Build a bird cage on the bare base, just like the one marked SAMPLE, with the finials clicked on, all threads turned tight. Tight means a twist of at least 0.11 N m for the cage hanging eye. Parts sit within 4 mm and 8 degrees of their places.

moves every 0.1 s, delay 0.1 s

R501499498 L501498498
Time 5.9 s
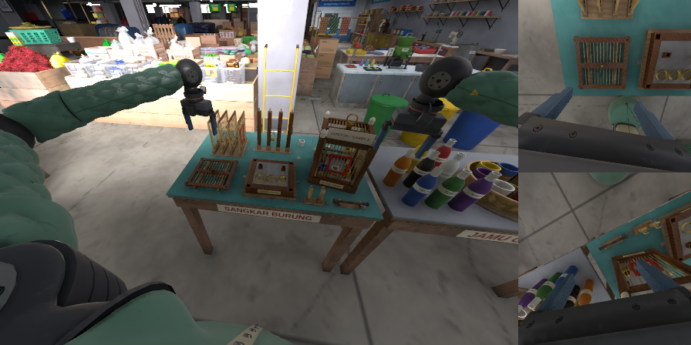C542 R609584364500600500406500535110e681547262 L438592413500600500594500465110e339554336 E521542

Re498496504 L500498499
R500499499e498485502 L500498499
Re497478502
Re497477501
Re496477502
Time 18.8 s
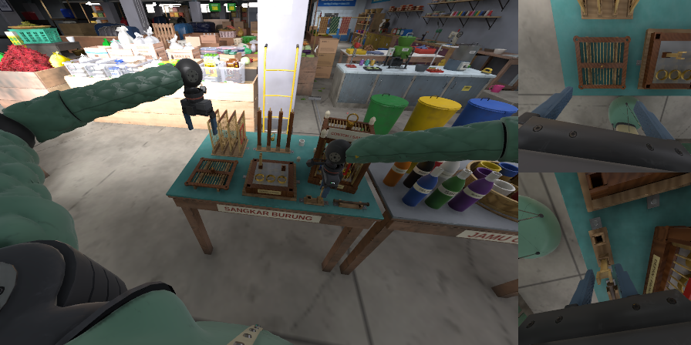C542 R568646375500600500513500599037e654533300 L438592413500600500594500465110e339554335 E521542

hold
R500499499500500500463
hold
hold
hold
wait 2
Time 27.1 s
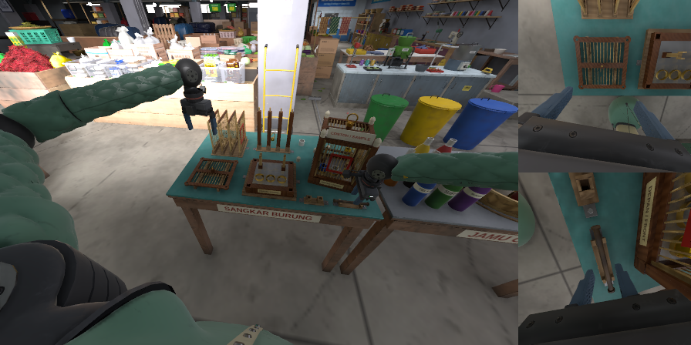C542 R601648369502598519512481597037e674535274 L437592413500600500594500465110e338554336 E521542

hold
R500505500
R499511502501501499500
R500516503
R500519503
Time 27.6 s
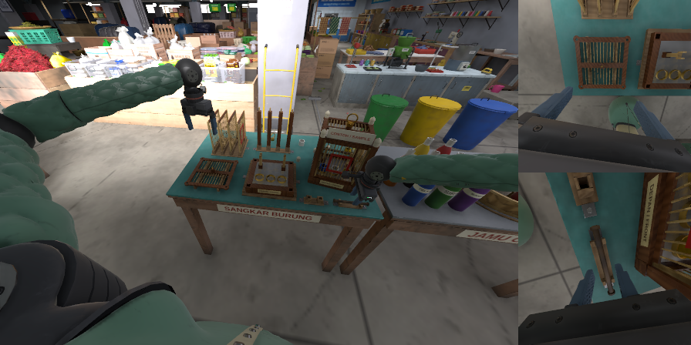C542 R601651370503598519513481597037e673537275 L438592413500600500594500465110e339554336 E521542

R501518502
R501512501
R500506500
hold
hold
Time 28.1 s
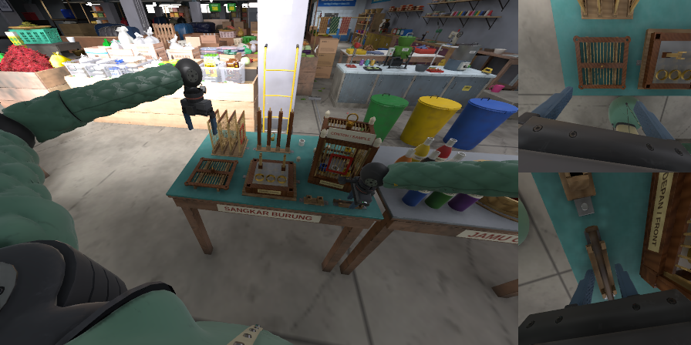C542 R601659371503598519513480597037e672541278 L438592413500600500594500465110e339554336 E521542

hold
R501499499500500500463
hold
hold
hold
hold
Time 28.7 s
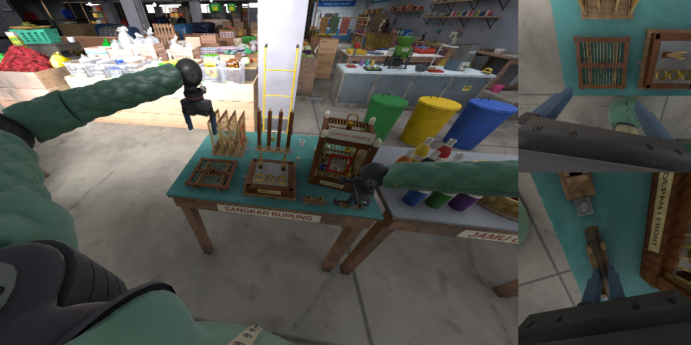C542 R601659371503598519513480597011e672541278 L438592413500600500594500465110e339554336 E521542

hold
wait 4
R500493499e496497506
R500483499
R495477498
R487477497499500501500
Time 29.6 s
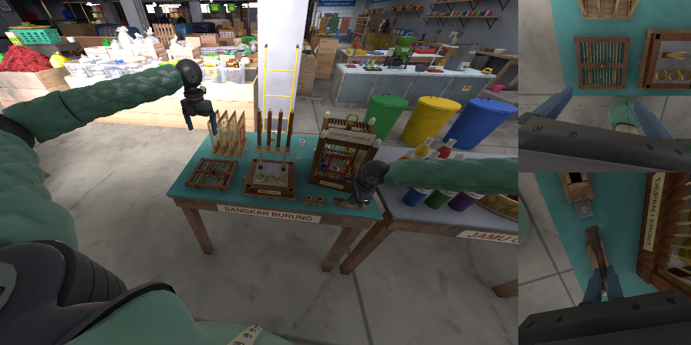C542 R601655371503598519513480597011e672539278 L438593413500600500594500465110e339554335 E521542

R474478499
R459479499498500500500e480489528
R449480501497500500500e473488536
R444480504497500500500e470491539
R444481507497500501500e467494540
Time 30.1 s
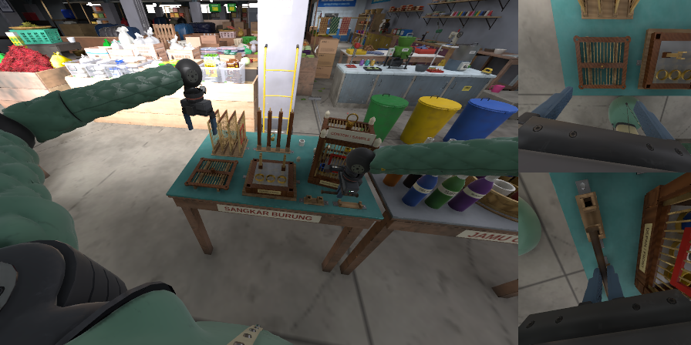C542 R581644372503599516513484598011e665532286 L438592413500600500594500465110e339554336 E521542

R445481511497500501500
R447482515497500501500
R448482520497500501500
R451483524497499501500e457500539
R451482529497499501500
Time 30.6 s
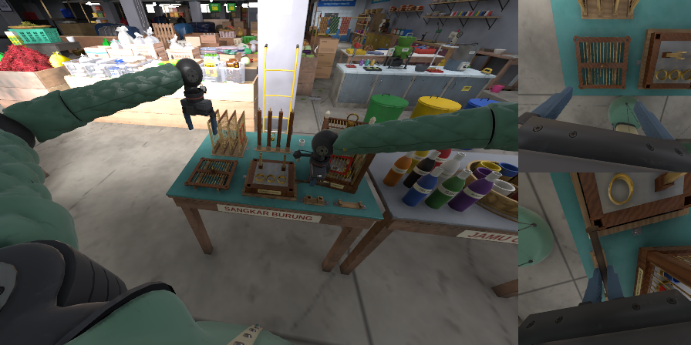C542 R551635380502599510513490599011e647529305 L438592413500600500594500465110e339554336 E521542

R454482533497500501500
R458484537497500501500
R462485540498500500500
R464486544498500500500e450511531
R468488545498500501500e451513528
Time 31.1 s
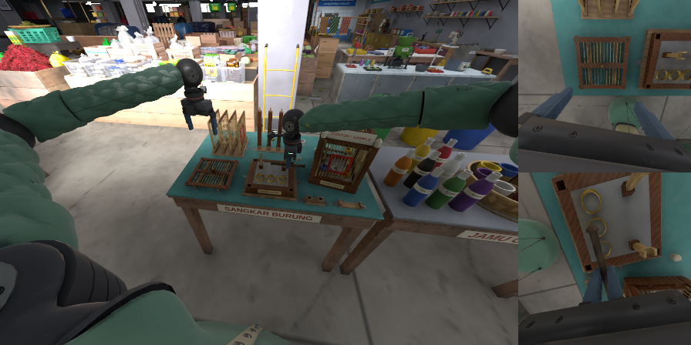C542 R530627398501600504513496599011e624529322 L438592413500600500594500465110e339554335 E521542

R471490545498500501500e451516526
R478494538499500500500
R486500528
R494503515500500500500
hold
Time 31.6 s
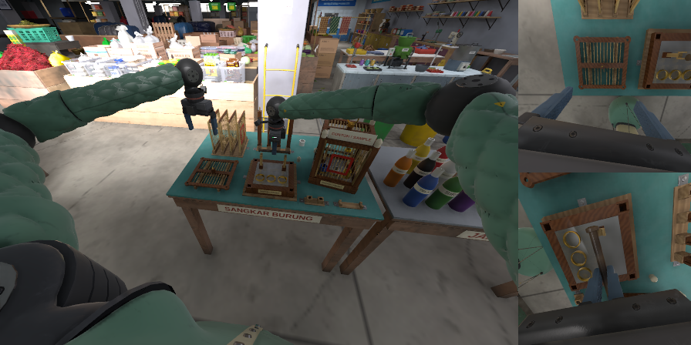C542 R516625420501600499513500599011e604534333 L439592412500600500594500465110e340554335 E521542

hold
hold
hold
R501500500
R501502499
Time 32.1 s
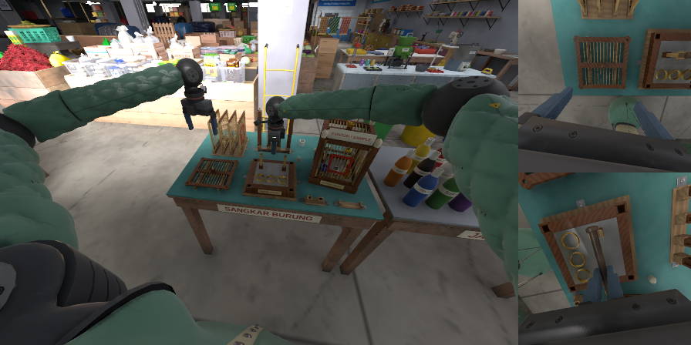C542 R515625420501600500513500599011e602535334 L438592413500600500594500465110e340554335 E521542

R501503498
R501504498
R501504499
R501504499
R501504499
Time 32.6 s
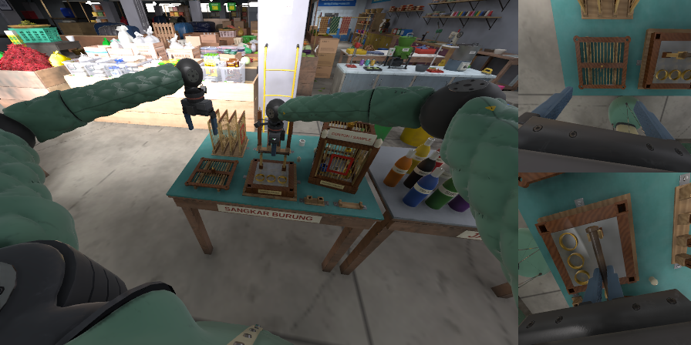C542 R515627421501600499513500599011e602537334 L439592413500600500594500465110e340554335 E521542

R501504498
R500504498
R500504499
R500504499
R501504499
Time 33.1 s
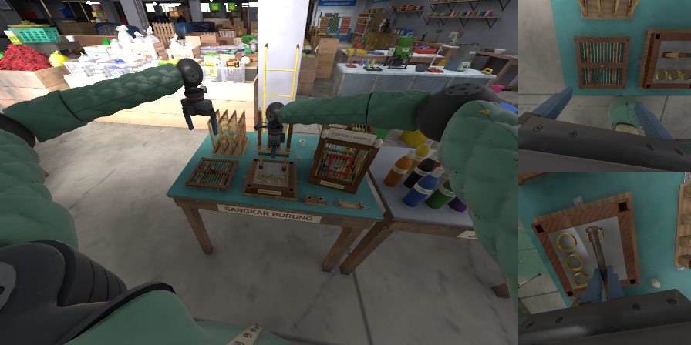C542 R515631421501600499513500599011e602539334 L439592413500600500594500465110e340554335 E521542

R501504498
R500503498
hold
R500499499
hold
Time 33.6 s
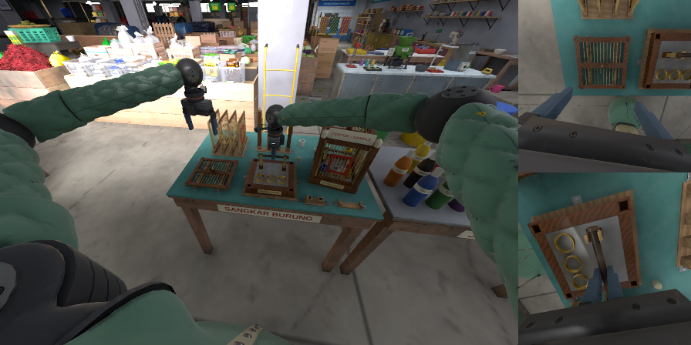C542 R515633420501600499513500599011e601540334 L438592413500600500594500465110e340554335 E521542

hold
R501499499500500500527
hold
R500499498
hold
hold
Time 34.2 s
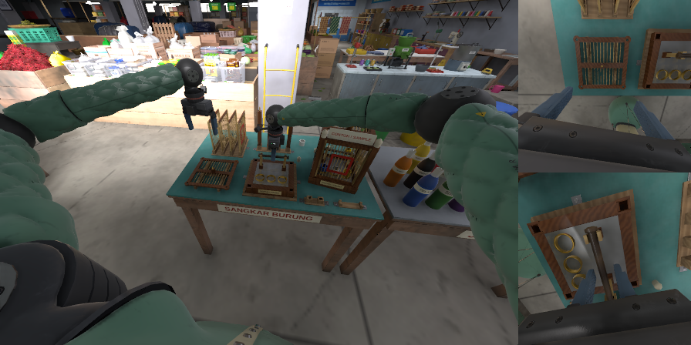C542 R515633420501600499513501599038e601540334 L439592413500600500594500465110e340554335 E521542

hold
hold
hold
R501495499
R501488499
R501483499
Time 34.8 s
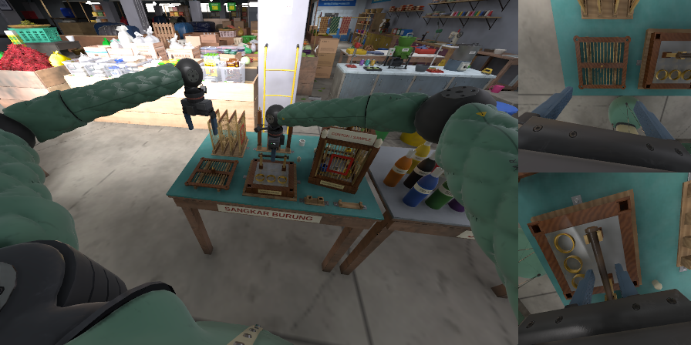C542 R515633420501600499513501599038e602540334 L439592413500600500594500465110e340554335 E521542

R501482498
R501484499
R500491499
R500496499
hold
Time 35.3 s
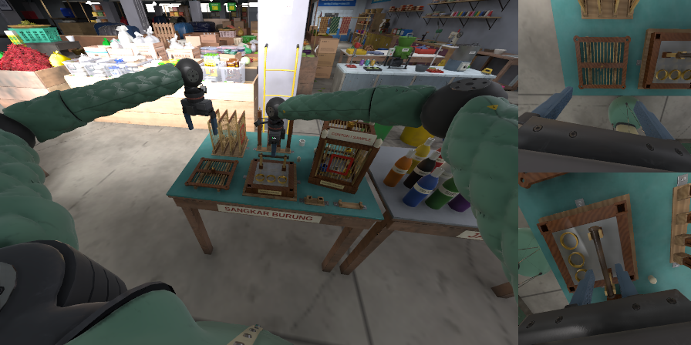C542 R515626421501600499513500599038e602536334 L438592413500600500594500465110e340554335 E521542

hold
hold
R501496498e491502504 L501495498
R501491498e492498504 L501491498e504495504
R500486499e492495504 L501487498e504490504
R501484499e492493504 L500483499e504486504
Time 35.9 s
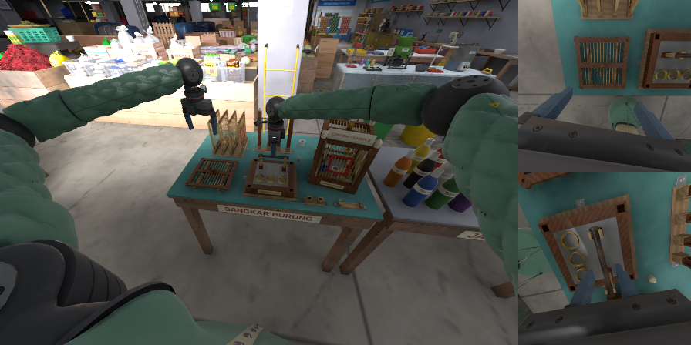C542 R515625420501600499513501599038e602535333 L439592412500600500594500465110e340554335 E521542

R501481498e492490504 L500480499e504484504
R501476498e493486504 L501475499e504481505
R501473499e492485504 L501473498e504479505
R501471499e493484503 L501471498e504478505
R500474498e492486504 L501474498e504481505
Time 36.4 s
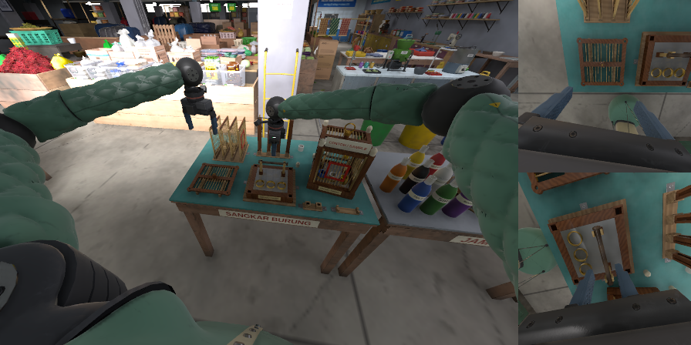C542 R515625420501600499513501599038e602535333 L439591412500600500594500465110e340554335 E521542

R500478498e492487504 L501478499e504482505
R500479499e492488504 L501479499e504481505
R501478499e492488504 L500478499e504481504
R501480499e492490504 L500480498e504484504
R501481498e492491504 L501481498e503484505
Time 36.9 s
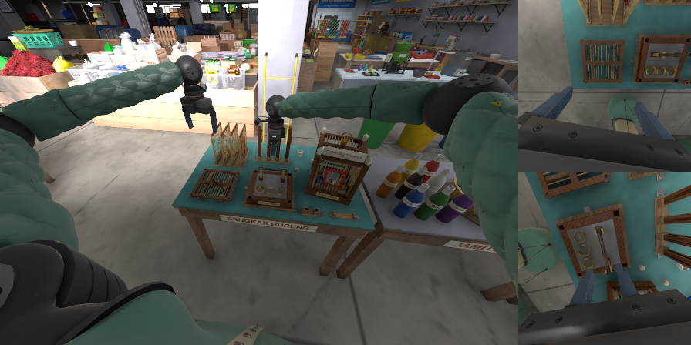C542 R515624420501600499513501599038e602534333 L439590412500600500594500465110e340553335 E521542

R500482498e492492504 L501482498e504485505
R501483499e492493504 L501483498e504487505
R501483499e492493505 L501483499e504487505
R500480498e492489504 L501479499e504483505
R500479498e492488504 L501478498e504482505
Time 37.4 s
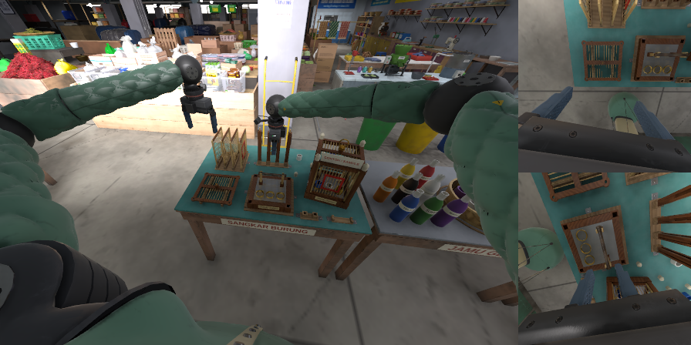C542 R516623420501600499513501599038e602533333 L439590412500600500594500465110e340552335 E521542

R501476498e492487504 L501476498e504481505
R501479498e492489504 L500479498e504482505
R501480499e491490505 L500480498e504483505
R500479499e491489505 L501479498e504482505
R500476499e491486504 L501476499e504479505
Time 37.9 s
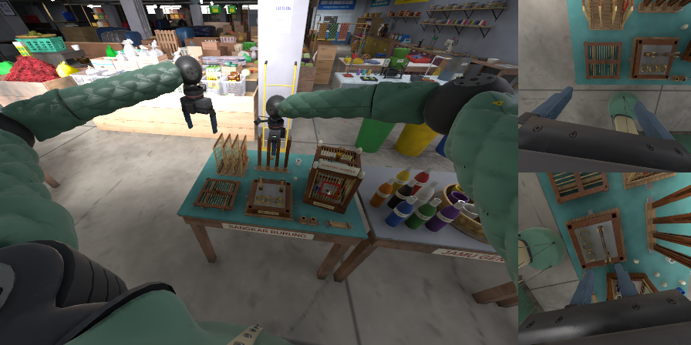C542 R515624420501600499513501599038e602534333 L438591412500600500594500465110e340553335 E521542

R501480498e492489504 L501479499e504482505
R501478498e492489504 L501478498e504483505
R501477498e492488504 L501477498e504482505
R501480498e491490505 L501480498e504483505
R501480498e491489505 L501479498e504482505
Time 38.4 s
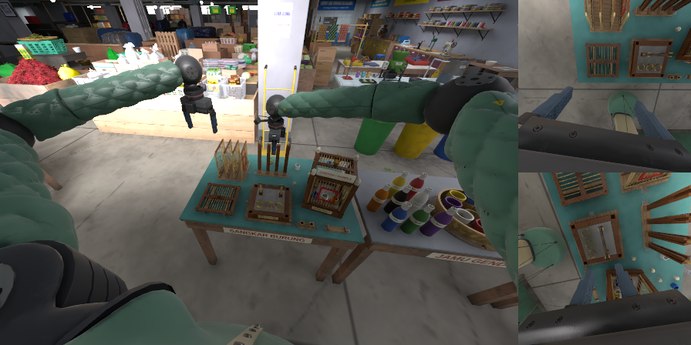C542 R515623420501600499513500599038e602534333 L439590412500600500594500465110e340553334 E521542

R500475499e491486505 L501475498e504479505
R500474498e491485504 L501474498e504479505
R501478498e491489504 L500478498e504482505
R501483498e491493505 L500483498e504486505
R501481499e491491505 L501480499e505483506
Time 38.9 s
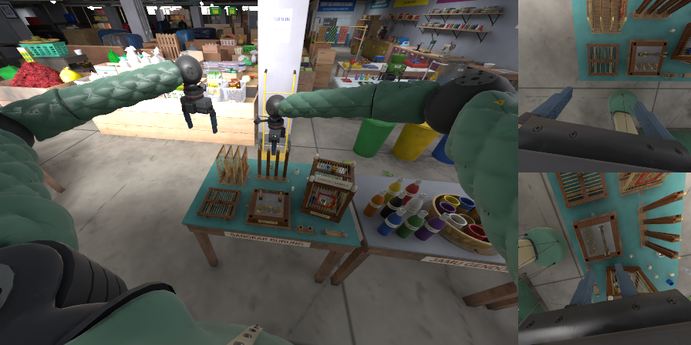C542 R515623420501600499513500599038e603534332 L439590412500600500594500465110e340553334 E521542

R501479499e491488505 L501478499e505480506
R501480498e490488505 L501480498e504480505
R501484497e490492505 L501485497e504484505
R500488498e490498505 L501488498e504490505
R500493498 L501492498e505495506
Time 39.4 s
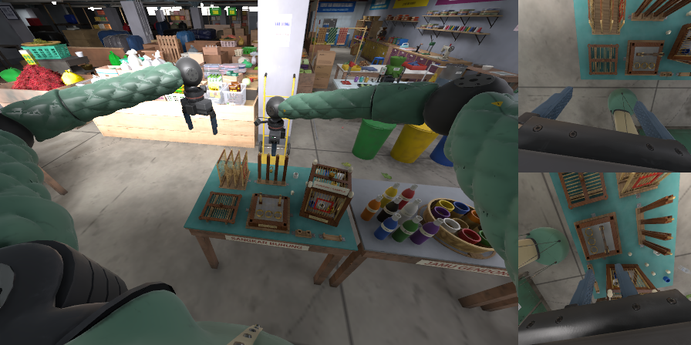C542 R515625420501600499513501599038e602534332 L439592412500600500594500465110e340553334 E521542

Le505500506
hold
hold
hold
hold
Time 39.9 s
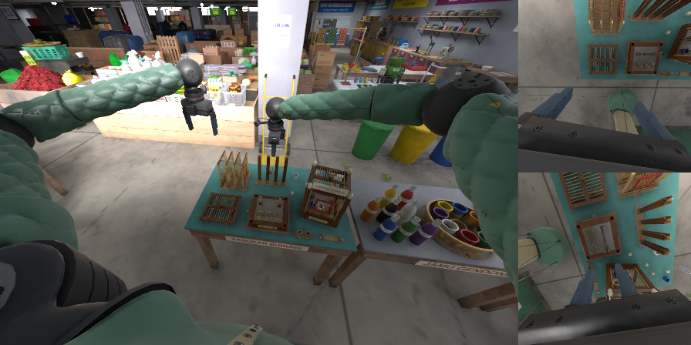C542 R515625420501600499513501599038e602535332 L439592412500600500594500465110e340554334 E521542

hold
B502498502
R501498499 B505496506
B507495509
B510493511
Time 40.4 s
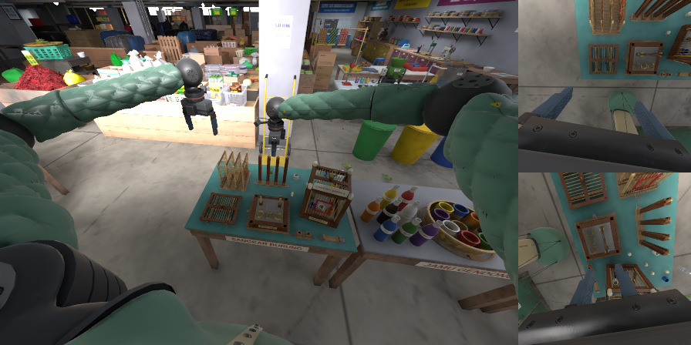C542 R516625420501600499513500599038e603535333 L439592412500600500594500465110e340554335 E521542

B513490514
L501498499 B515488518
B517487521
B520486523
B522484525
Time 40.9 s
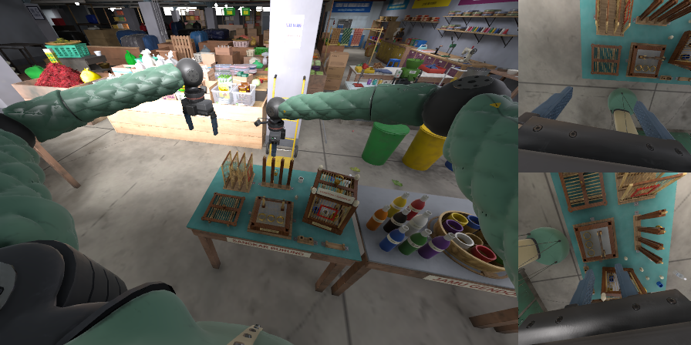C542 R516625420501600499513501599038e603535333 L439592412500600500594500465110e340554334 E521542

B524482527
B525481529
B527480531
B528480532
B528480533
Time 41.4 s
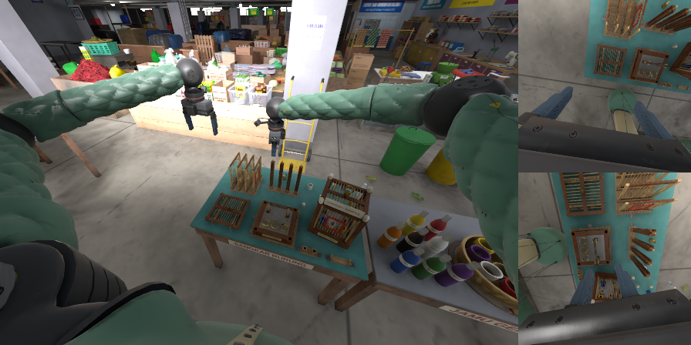C542 R516625420501600499513501599038e603535333 L439592412500600500594500465110e340554334 E521542

B529479533
B530478534
B530478535
B530478535
B530478535
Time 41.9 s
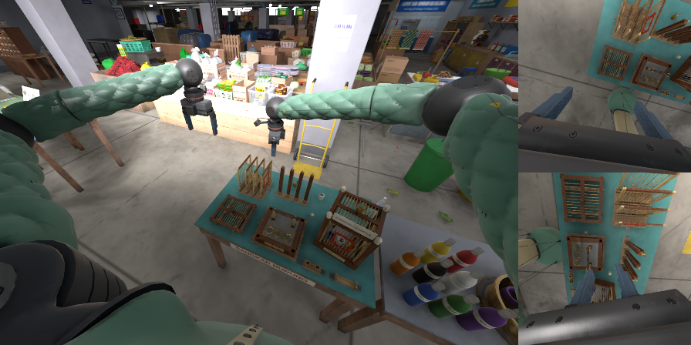C542 R515625420501600499513501599038e602535333 L439592412500600500594500465110e340554334 E521542

B529479533
B529479533
B527480532
B525481529
B524482527
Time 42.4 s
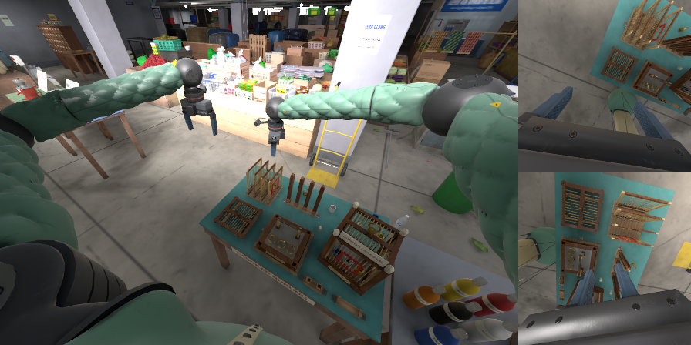C542 R515625420501600499513501599038e602535332 L438592412500600500594500465110e339554334 E521542

B523483527
B521485524
B518486521
B516488519
B514490516
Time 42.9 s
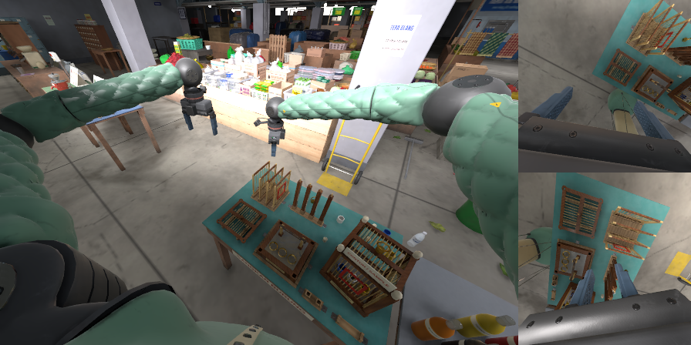C542 R515625420501600499513501599038e602535332 L438592412500600500594500465110e339554334 E521542

B511492512
B508493510
B506496507
B503498503
hold
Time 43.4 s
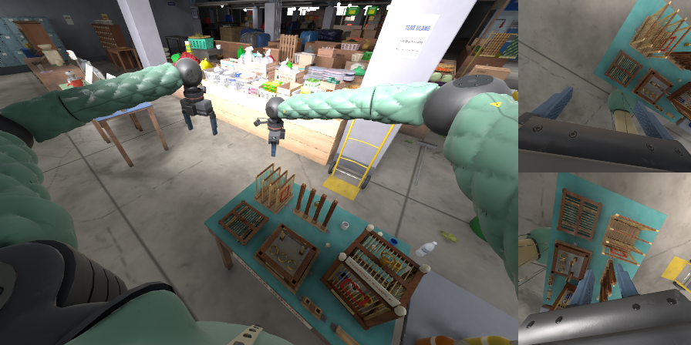C542 R515625419501600499513501599038e602535333 L438592411500600500594500465110e339554333 E521542

hold
hold
hold
hold
E490503
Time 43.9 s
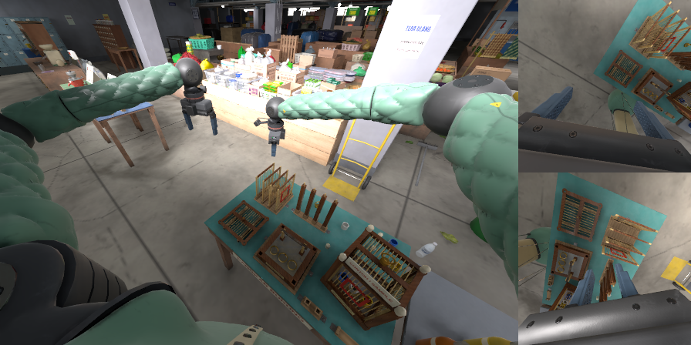C542 R515625420501600499513500599038e603535333 L439592412500600500594500465110e340554334 E521542

R501498498 E464509
E433517
E410523
E407524
L501498498 E426519
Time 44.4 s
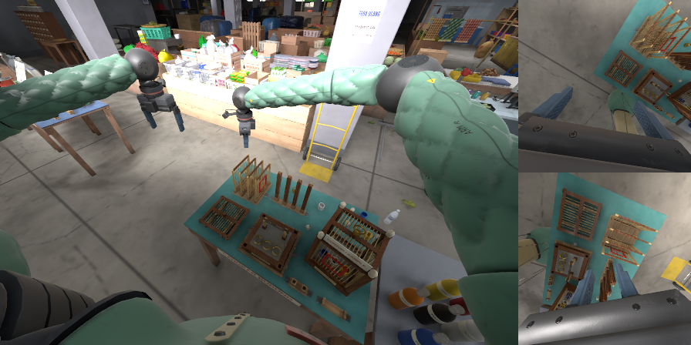C545 R472624419501600500491501600038e576533353 L399591394500600500599500487110e320552296 E508545

hold
hold
hold
hold
hold
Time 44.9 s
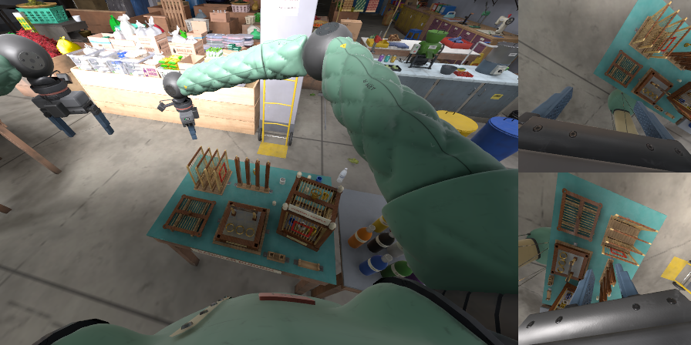C549 R425622407501600500466501594038e542532370 L360589364500600500599500512110e308551250 E493549

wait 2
R512502500500500500514
R524506503
R539510507
R550513509
R557516509
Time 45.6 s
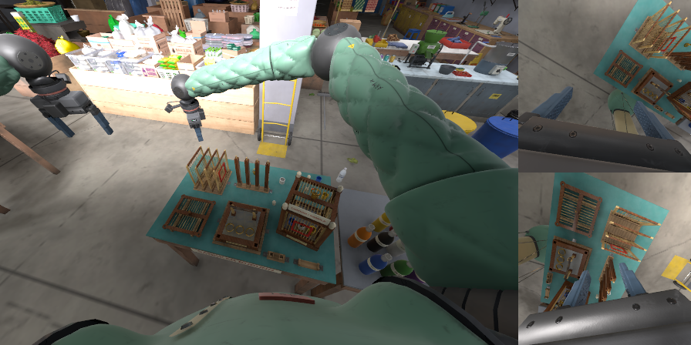C549 R434625409501600500465501594052e551533371 L360589364500600500599500513110e309551249 E493549

R558516509e538510501
R557516510e535511500
R558516510500500500500e536513499
R558517510e538514497
R557517510e535513496
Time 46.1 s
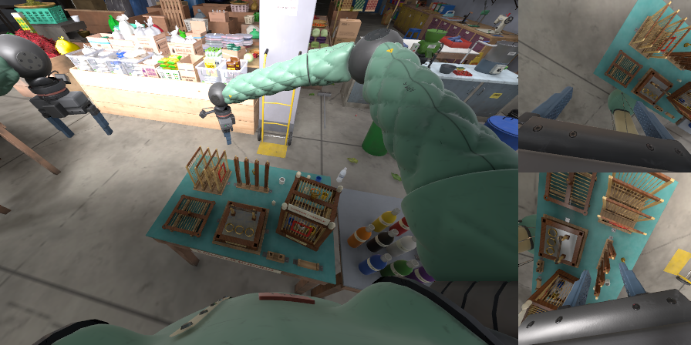C549 R464635415501600500465500594052e575535371 L359589364500600500599500513110e307551249 E493549

R558518510e535515495
R559519510500500500500e534515494
R558522510e532516493
R555524509e528517493
R552528509e523521494
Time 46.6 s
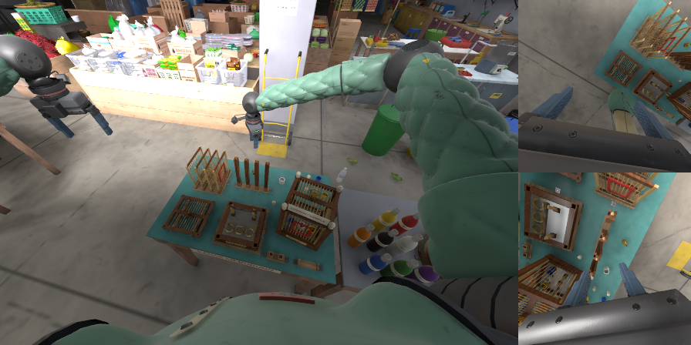C549 R494646421500600500465500594052e598540367 L359589364500600500599500513110e307551249 E493549

R550533509e521525494
R547538508e516525495
R542541507
R539545506
R534548505
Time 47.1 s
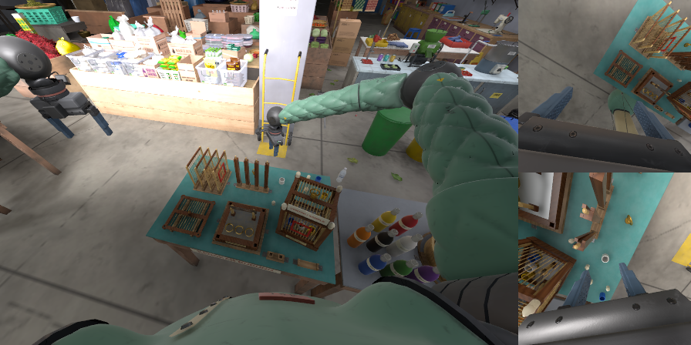C549 R517664426501600500465500594052e612551362 L359590364500600500599500513110e307551249 E493549

R529551504
R525554503501500501500e491536502
R520557503
R514556502
R510557500
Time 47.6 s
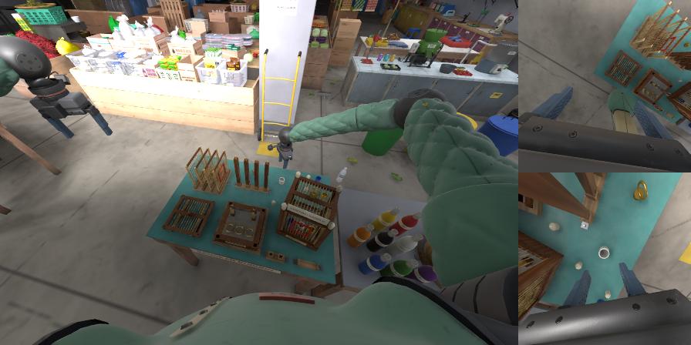C549 R534695429500600500465500594052e614567361 L358590364500600500599500513110e307551248 E493549

R508554500
R504540500
R501525499e480523503
R501511499
hold
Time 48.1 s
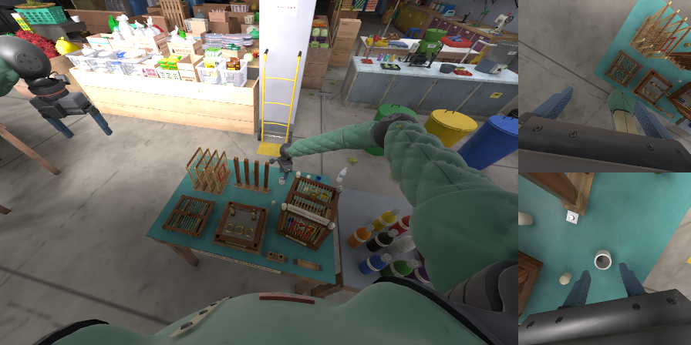C549 R537721430500600500465500594052e607583360 L358590364500600500599500513110e307551248 E493549

hold
hold
R500505498
R499511497
R499515497
